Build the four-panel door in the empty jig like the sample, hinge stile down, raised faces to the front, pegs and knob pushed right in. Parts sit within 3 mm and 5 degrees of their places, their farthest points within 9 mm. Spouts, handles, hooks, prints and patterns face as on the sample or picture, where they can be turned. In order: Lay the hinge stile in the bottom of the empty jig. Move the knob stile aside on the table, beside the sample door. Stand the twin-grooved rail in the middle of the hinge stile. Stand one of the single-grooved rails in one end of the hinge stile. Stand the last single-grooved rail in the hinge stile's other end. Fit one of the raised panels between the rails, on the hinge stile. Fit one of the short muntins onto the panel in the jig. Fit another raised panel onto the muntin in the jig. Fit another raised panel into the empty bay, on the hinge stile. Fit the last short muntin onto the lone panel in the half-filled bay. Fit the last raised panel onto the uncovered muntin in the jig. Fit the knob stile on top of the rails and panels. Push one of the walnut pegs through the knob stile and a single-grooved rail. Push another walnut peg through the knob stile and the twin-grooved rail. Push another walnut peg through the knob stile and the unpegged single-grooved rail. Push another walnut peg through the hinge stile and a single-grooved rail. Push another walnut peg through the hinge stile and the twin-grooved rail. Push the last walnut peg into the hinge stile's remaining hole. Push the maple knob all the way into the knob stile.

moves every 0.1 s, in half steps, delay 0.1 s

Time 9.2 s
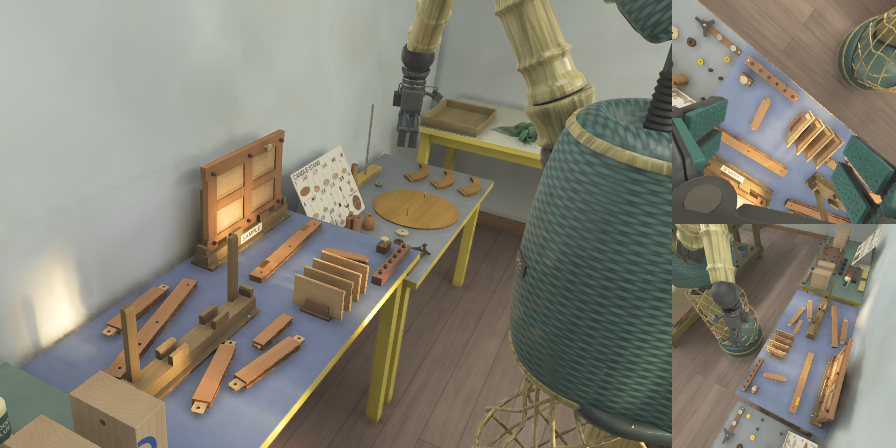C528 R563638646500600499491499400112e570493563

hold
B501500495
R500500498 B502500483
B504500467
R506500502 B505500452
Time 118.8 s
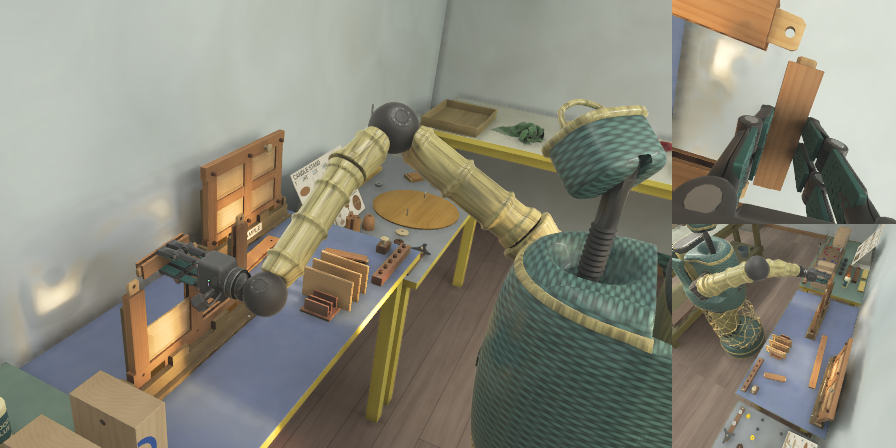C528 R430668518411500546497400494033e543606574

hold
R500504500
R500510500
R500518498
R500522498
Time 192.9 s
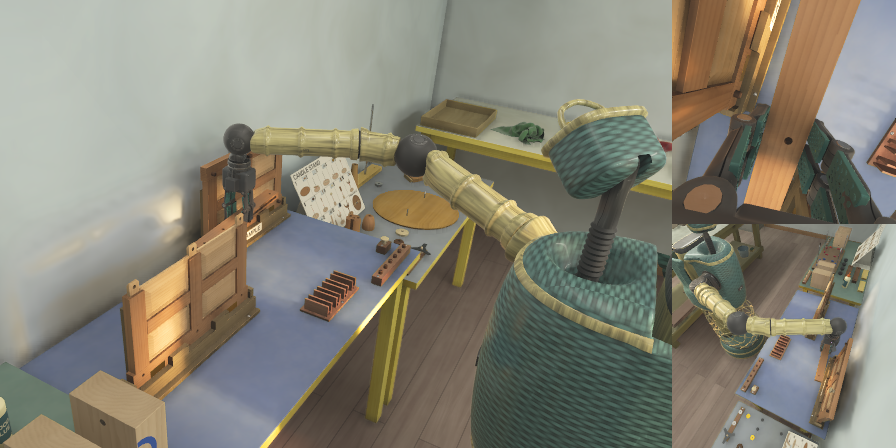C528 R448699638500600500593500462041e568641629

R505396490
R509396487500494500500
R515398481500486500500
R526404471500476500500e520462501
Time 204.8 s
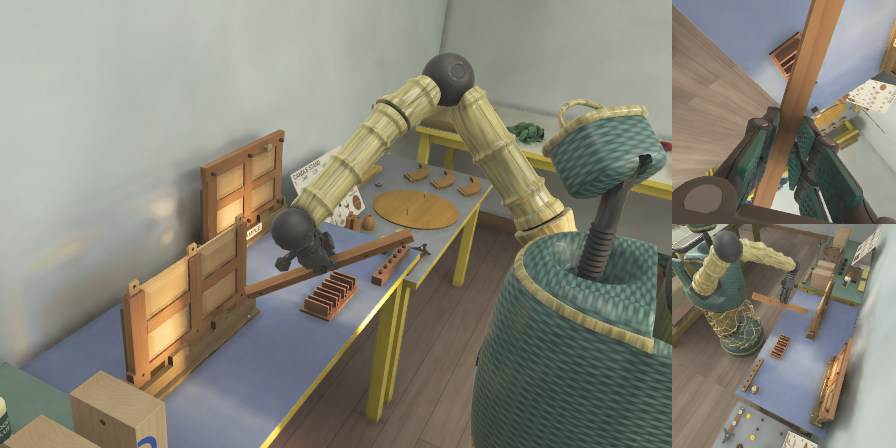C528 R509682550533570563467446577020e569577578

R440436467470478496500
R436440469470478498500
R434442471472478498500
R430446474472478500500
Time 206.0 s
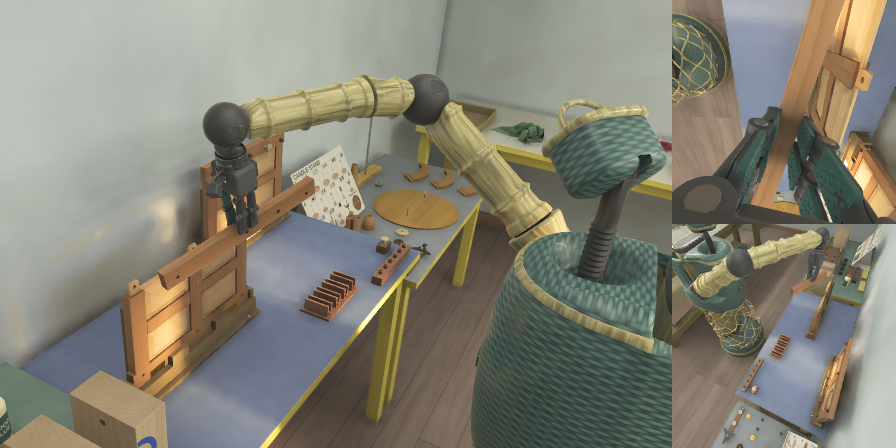C528 R461651535511598519424496565020e560592586

R410512509476474509500
R419528514478476509500
R429538520482480509500
R447534521490488507500
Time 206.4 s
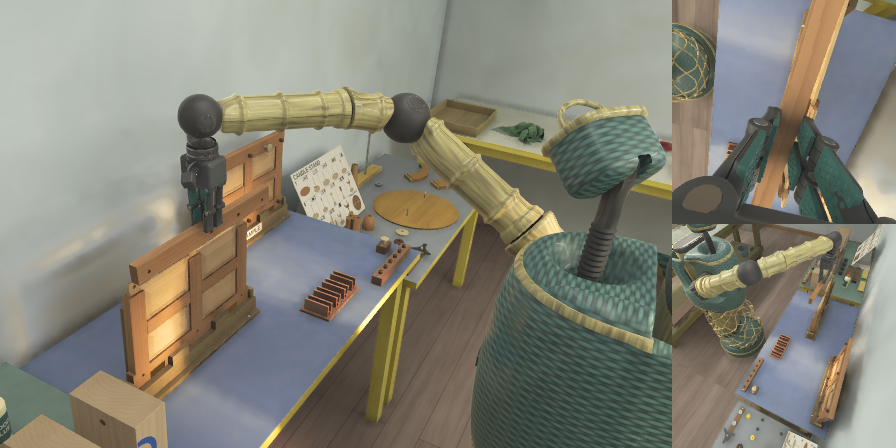C528 R443654537503600503413501549020e551603586

R463522518
R478512509500500502500
R488508505
hold
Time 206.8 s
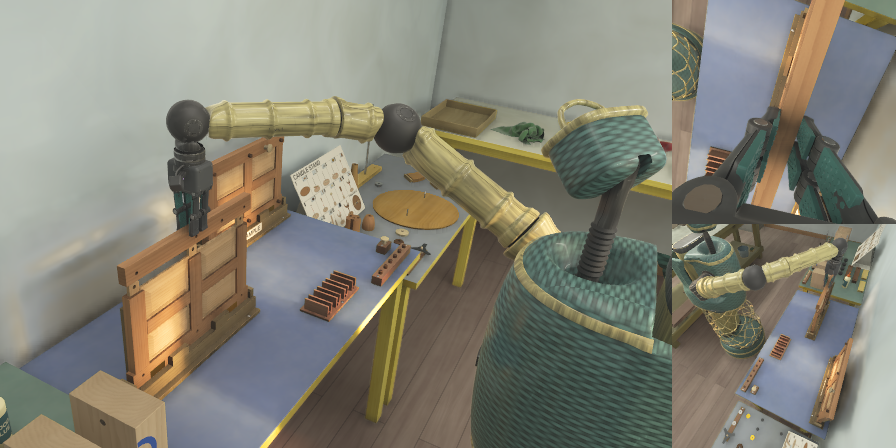C528 R436659540501600500411501545020e546610586

hold
hold
hold
hold
R500504498
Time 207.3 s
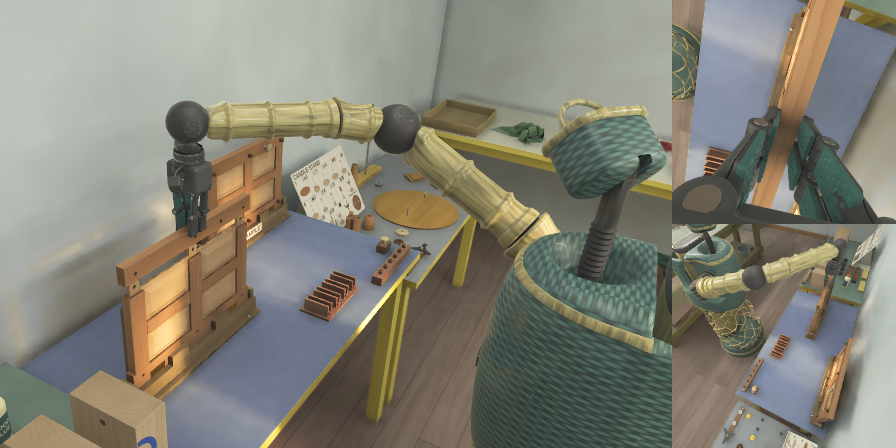C528 R435659540500600500411500546020e546610586

R500510498500498498500
R500516498
R500520500
R502522500
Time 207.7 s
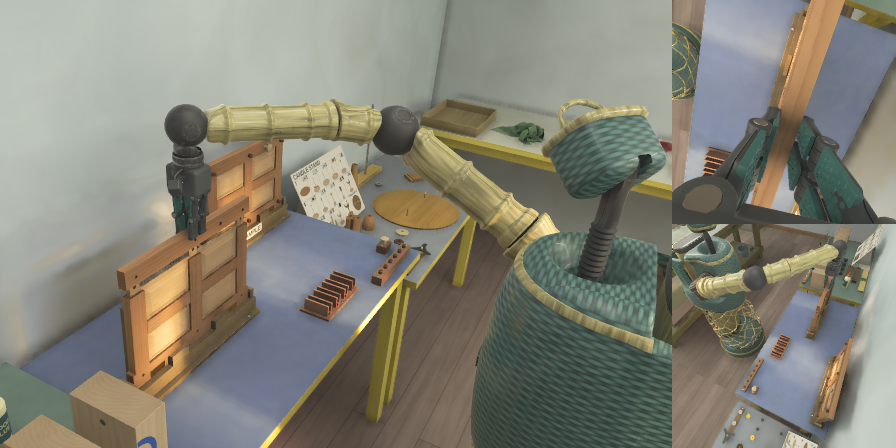C528 R435661540501600500411501545020e546612586

R500520498
R500514500500500498500
R500508500
hold
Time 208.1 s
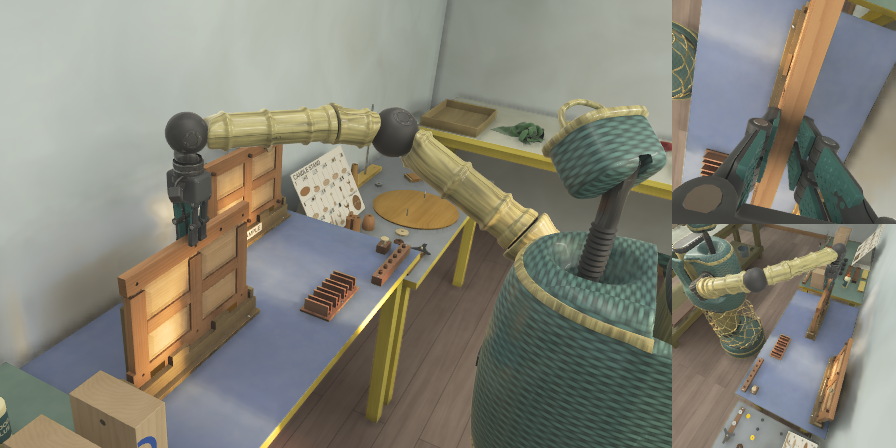C528 R435665540501600500411501545020e545613587

hold
R500500500
R502506502
R502514502
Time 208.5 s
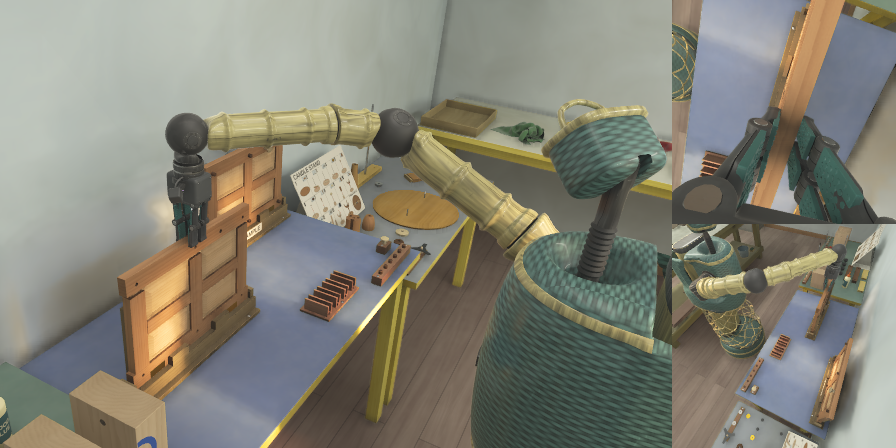C528 R435665540501600499411501545020e545613587

R502522502
R500524500
R500520502
R500520502500500498500
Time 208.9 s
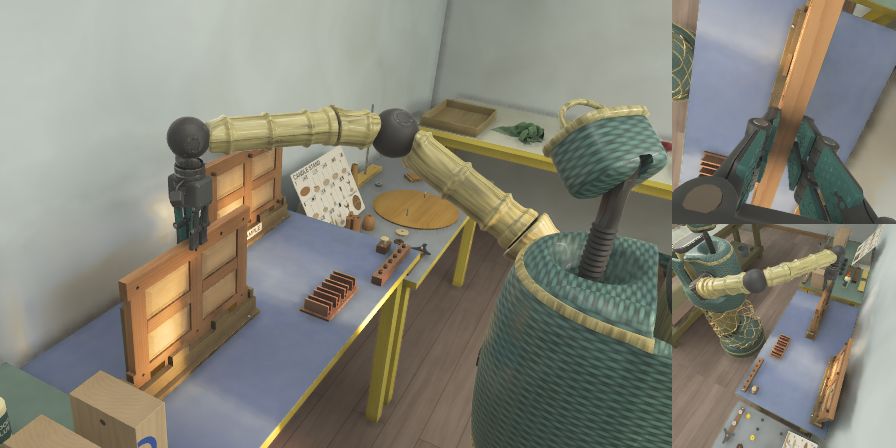C528 R435667540501600500411501545020e545614588

hold
hold
R498524502
R498526502
R500530502
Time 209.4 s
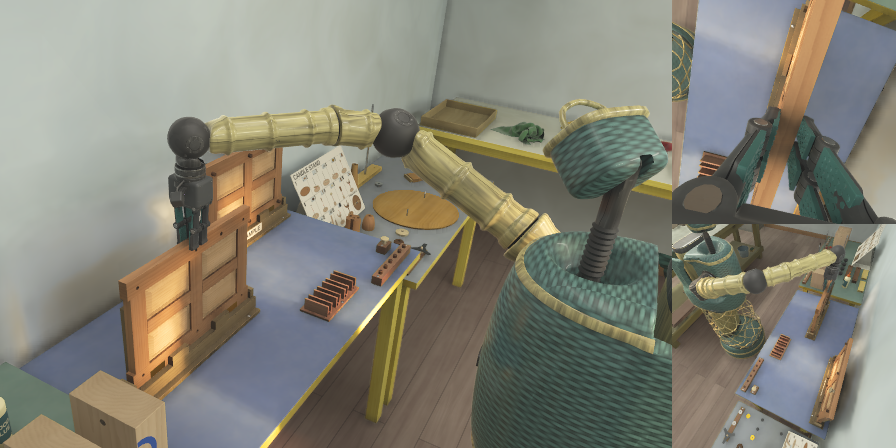C528 R436667540500600500411500545020e546614588

R498532502
hold
hold
hold
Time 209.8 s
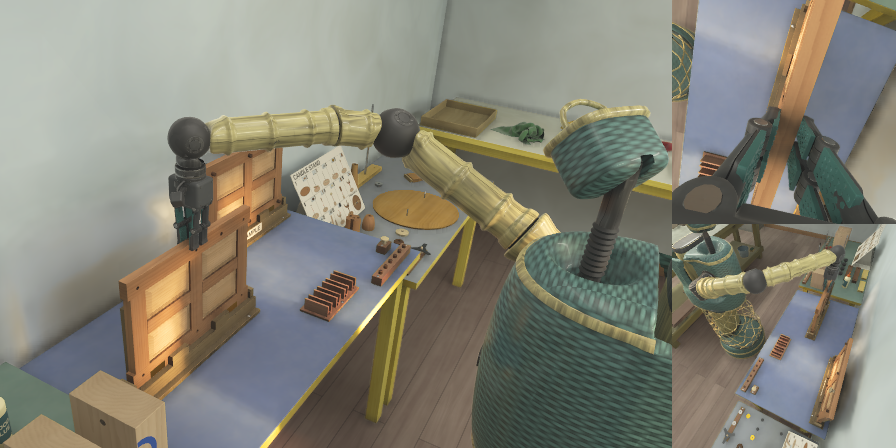C528 R436667540500600500411500545020e545614588

R498524502
R498516502
R498510502
R500504502500500498520
R500502502
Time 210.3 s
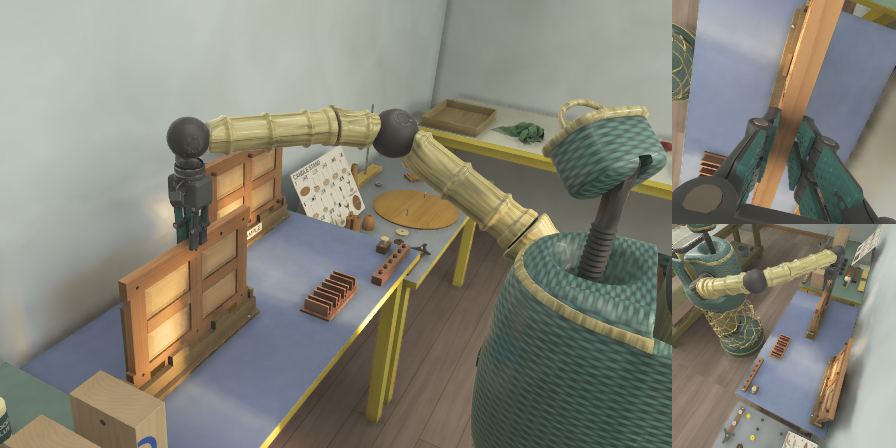C528 R435667541501600500411501545020e546614588

hold
hold
hold
hold
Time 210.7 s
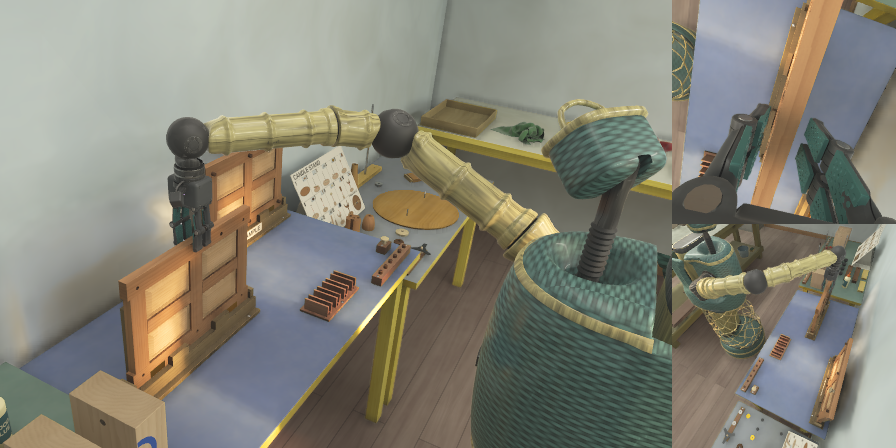C528 R435668541501600500411501545040e545614588

hold
R500494500
R502486498
R508470498
R518458501
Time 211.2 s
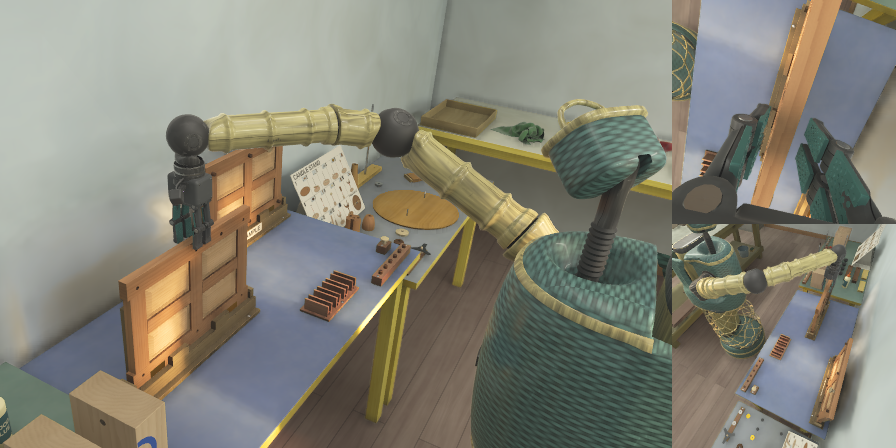C528 R436665541501600500411501545040e546613588

R549462511
R579476524
R594492539
R595506551500500498484
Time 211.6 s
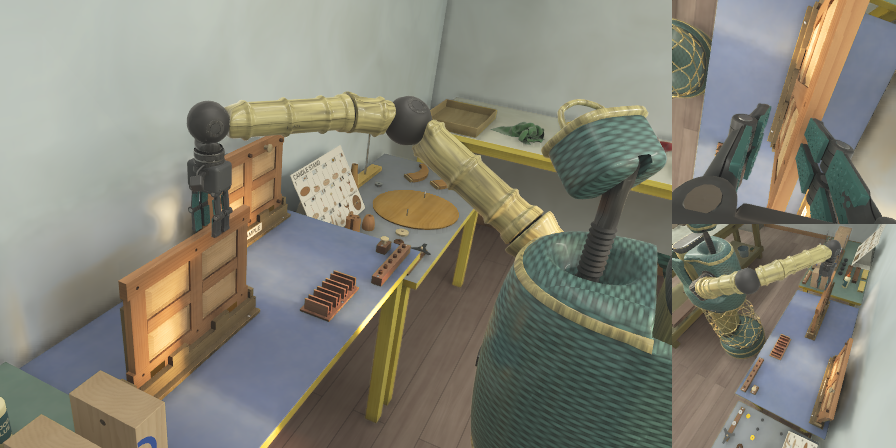C528 R448659544501600500411501545040e554608595

R589520557
R585526559
R585528561
R583530562
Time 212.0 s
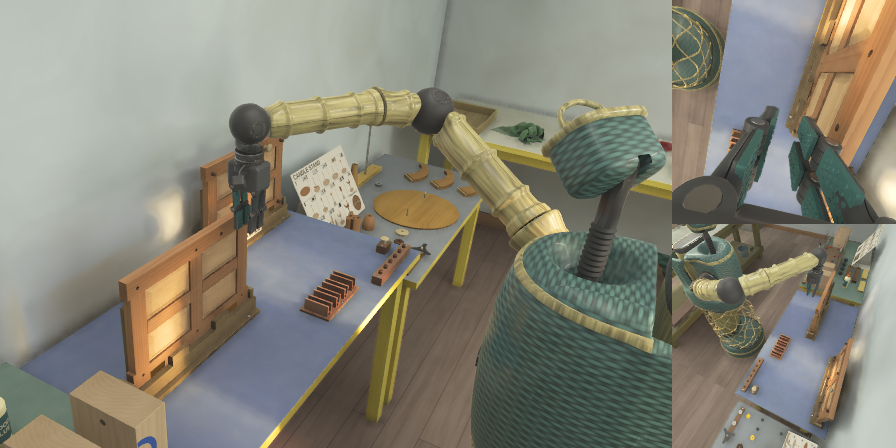C528 R467663557501600500411501545024e570606613

R582532564500500500500
R580534564
R580536564
R578538564
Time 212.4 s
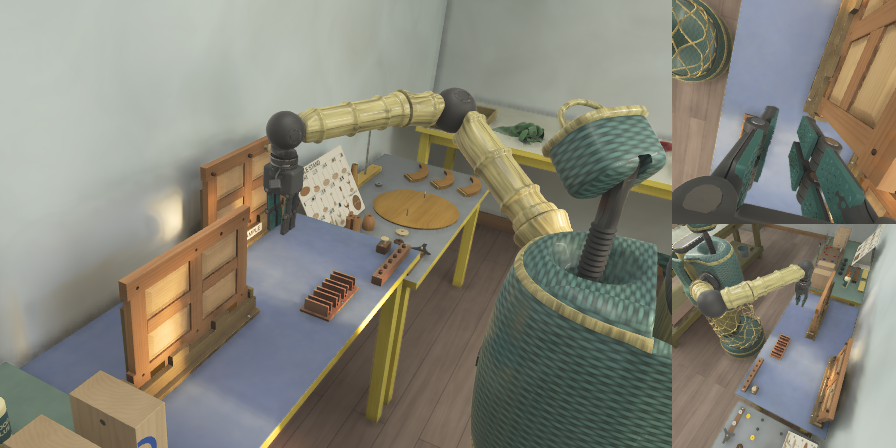C528 R485670571500600500411500545024e588609628

R576538564
R576540564
R574542564
R572542564
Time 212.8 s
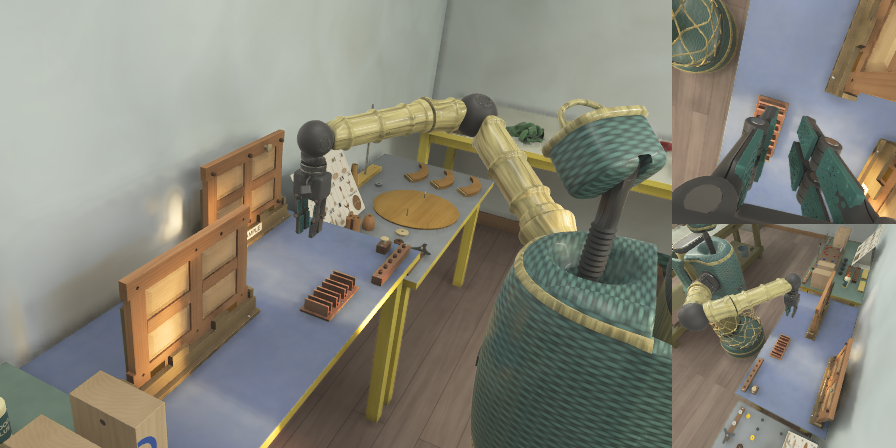C528 R502679585500600500411500545024e606614640

R572542564
R571542562e582546540
R571546562
R570548564
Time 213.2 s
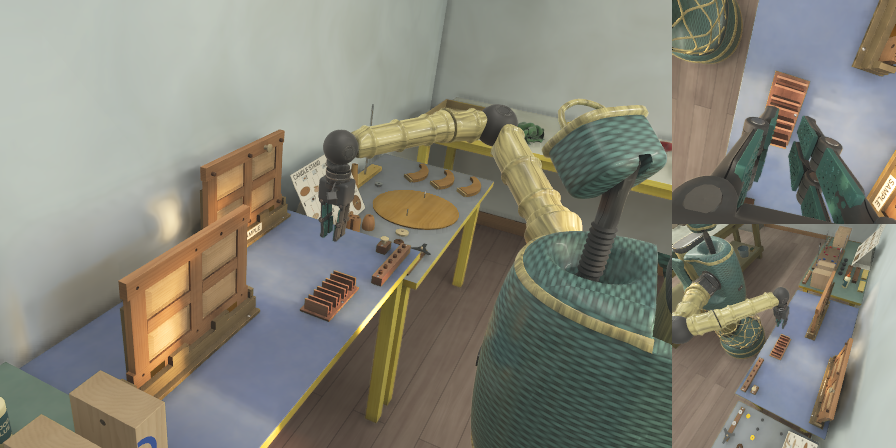C528 R518688599500600500411500545024e624623649

R569548562
R567548562
R567552562
R567554560
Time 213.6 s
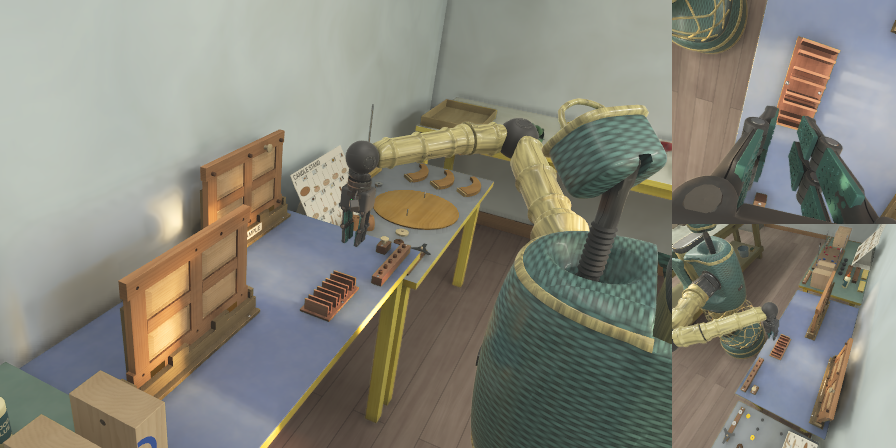C528 R533699613500600500411500545024e643633655

R565558559
R563560559
R559564557
R555568553
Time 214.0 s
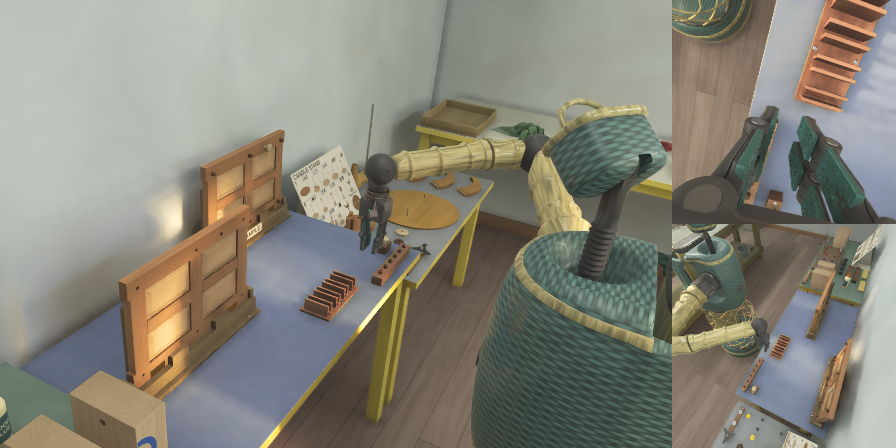C528 R547712627500600500411501545024e661644657

R544568544
R534564532
R519546517
R508528506500502502500e512520499
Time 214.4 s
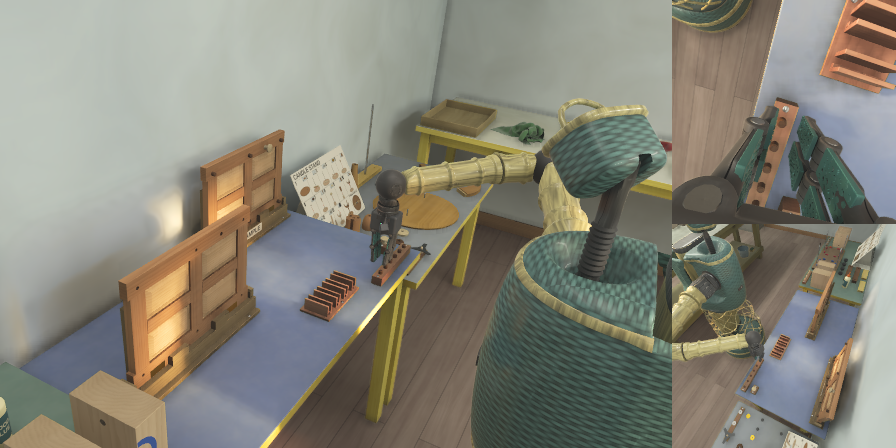C528 R556727635501600499411501545024e673654657

R502510502
hold
hold
hold
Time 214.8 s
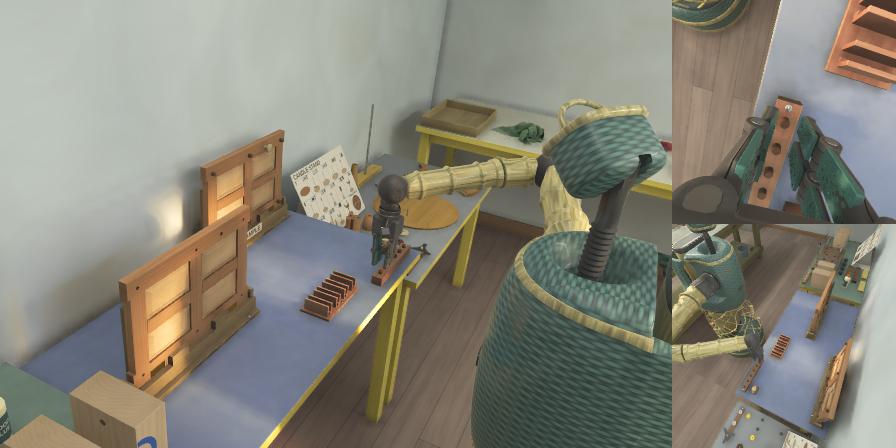C528 R557729636500600499411500546024e674656657

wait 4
R500498498
hold
hold
R498504498
R498510498
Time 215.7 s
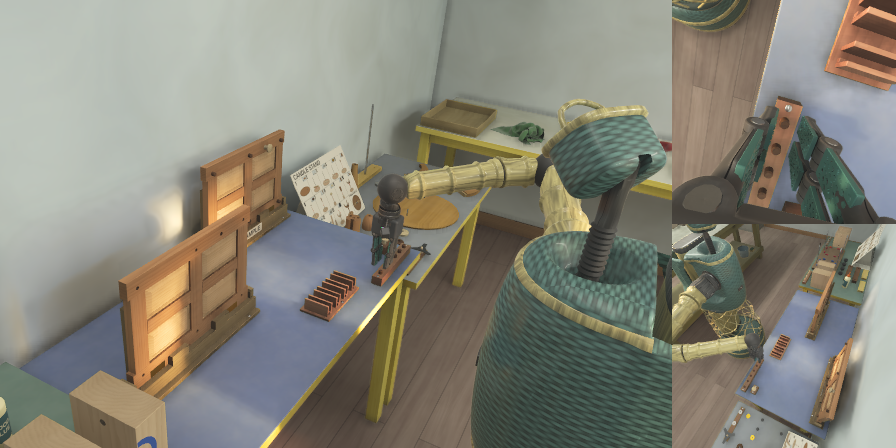C528 R556729636500600499411500546024e674656657

R500520498
R500528498
R500528498
R500524500
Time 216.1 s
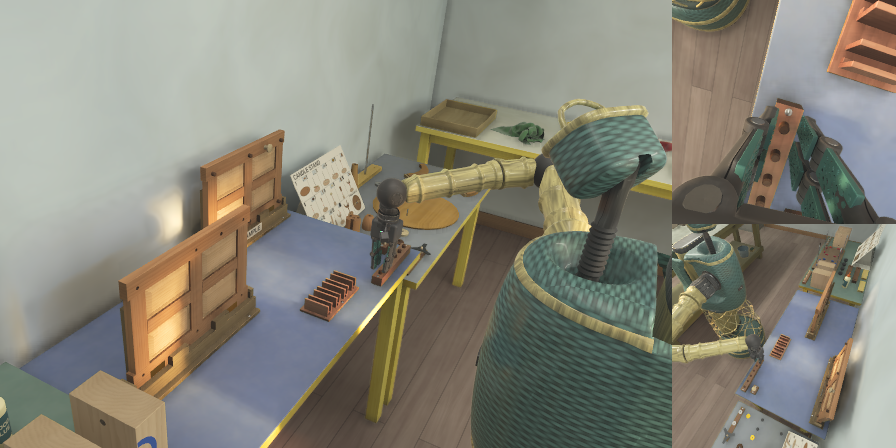C528 R556733636500600499411500546024e673657657

R500514500
R500506498
R500502498
hold
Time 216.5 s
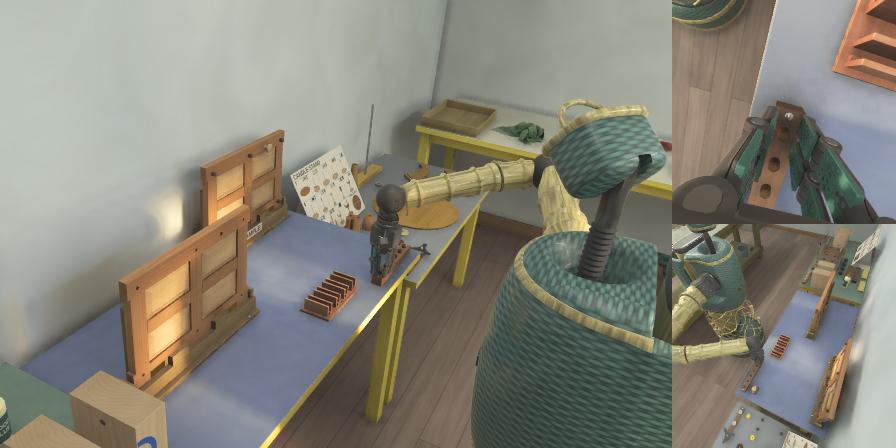C528 R556737636500600499411500546024e673657657

hold
R500498500502500500476
hold
hold
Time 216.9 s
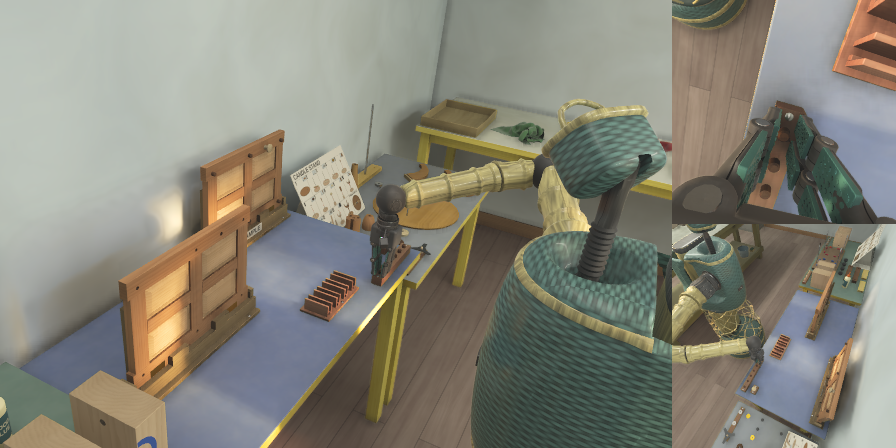C528 R556737636500600500411500546009e673657657

hold
hold
hold
R500494498
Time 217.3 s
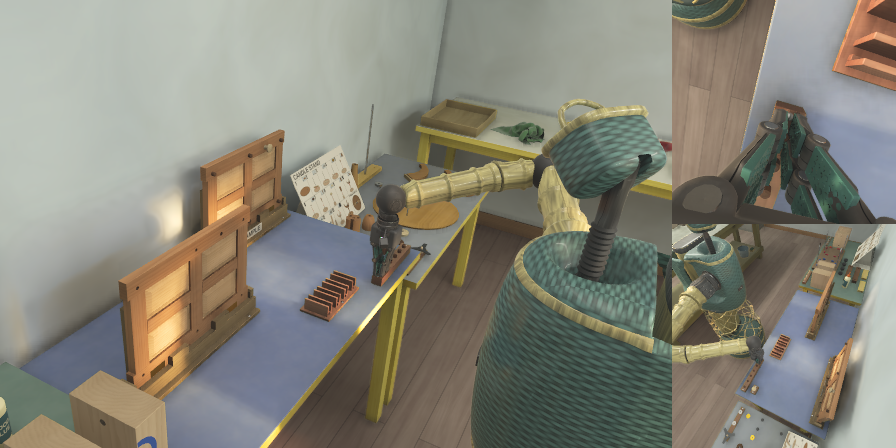C528 R556737636500600500411500546006e673657657

R500488498
R500474498
R498458498
R493442490502500504500
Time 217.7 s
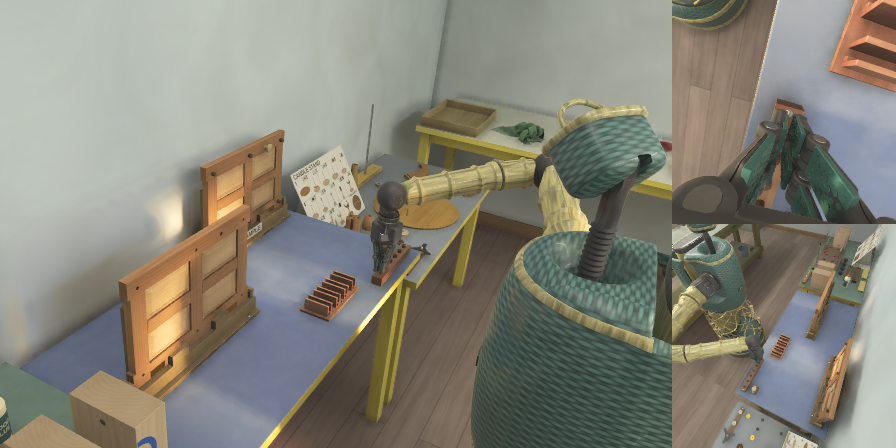C528 R556733636499600500411499546006e673657657

R487430479504500508500
R472428457507498514500
R459434438509498518500
R450444425511500519500
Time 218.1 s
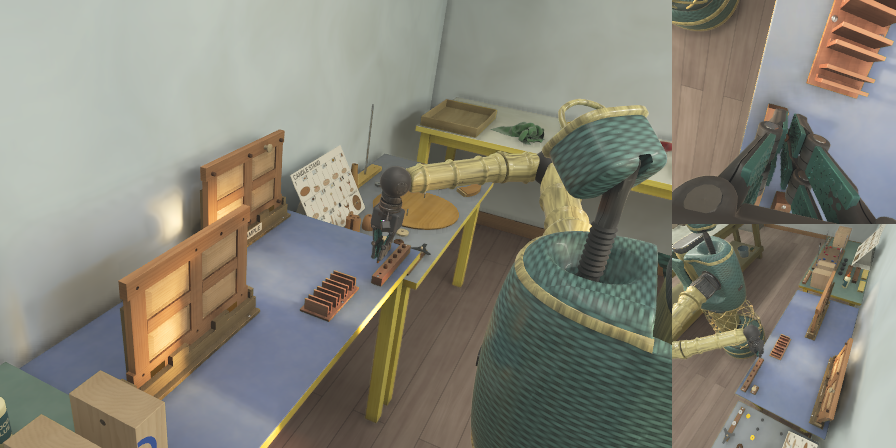C528 R552718629492600504411490545006e674653656

R446452421511500521500e454470502
R446460419511500521500
R445464417509500522500
R441466417509500522500
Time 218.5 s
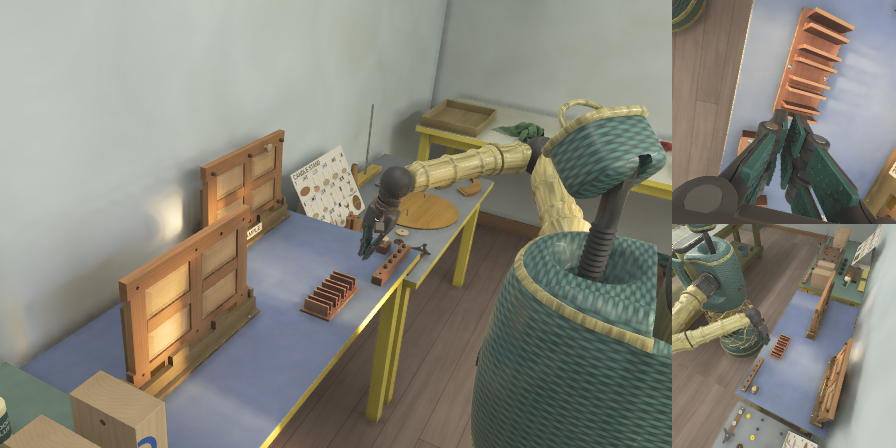C528 R540708612477596513414473544006e664646657

R441468415509500522500
R441470415509500522500e419458492
R441470417509498522500e411462487
R439474417511498521500e405458483
